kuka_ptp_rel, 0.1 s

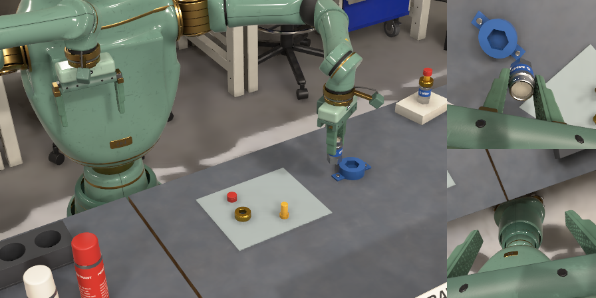R joints 133 32 -93 113 -96 112 -136, 399 -100 255, 0 0 -100, 0 -100 0, 110. L joints 110 65 -99 91 128 -107 94, 521 418 97, 1 0 -100, 57 -82 0, 31. Torso joints 254. Base. Camera 1660 -308 1004, -77 30 -56, 39 92 -3

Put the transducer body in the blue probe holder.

L: PTP_REL {A1 -0.36, A2 0.71, A3 -0.18, A4 -1.87, A5 -0.12, A6 -0.11, A7 0.39}
L: GRIP(0.0)
